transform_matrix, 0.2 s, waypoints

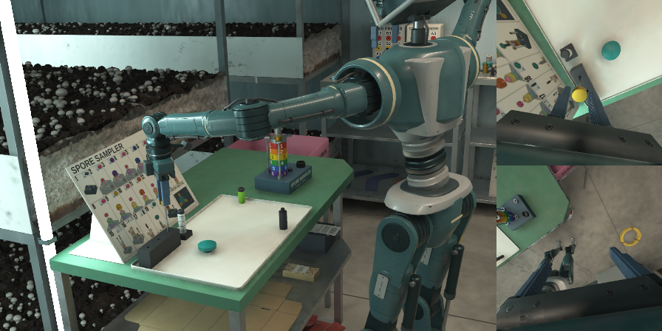R 354 -325 1316, 0 0 -100, 0 -100 0, 110. L 437 597 1015, 1 1 -100, -94 35 0, 33. Base. Camera -866 1485 1653, 69 -64 -34, -69 -72 -6
right matrix: 1.000 0.001 -0.001 0.354 0.001 -1.000 0.001 -0.325 -0.001 -0.001 -1.000 1.316; gripper: 0.110
left matrix: -0.352 -0.936 0.006 0.437 -0.936 0.352 0.007 0.597 -0.008 -0.003 -1.000 1.015; gripper: 0.033
base: 0.000 0.000 0.000

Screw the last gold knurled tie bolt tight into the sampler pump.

left matrix: -0.350 -0.937 0.005 0.438 -0.937 0.350 0.003 0.597 -0.004 -0.004 -1.000 1.015; gripper: 0.031
